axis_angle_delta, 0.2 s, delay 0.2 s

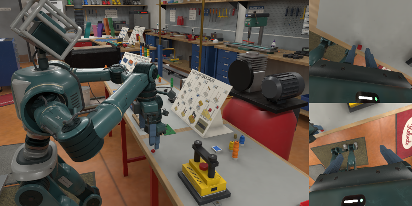R 358 -333 232, 0 0 -100, 0 -100 0, 110. L 453 -112 39, -1 1 -100, 33 -94 -1, 28. Base. Camera 156 -1051 622, 28 89 -36, 95 -31 -1

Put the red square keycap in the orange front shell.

right position: 0.0 0.0 0.0
left position: -0.3 0.1 -0.9; rotation: -0.04 -0.06 1.00 0.5
base: 0.0 0.0 0.0
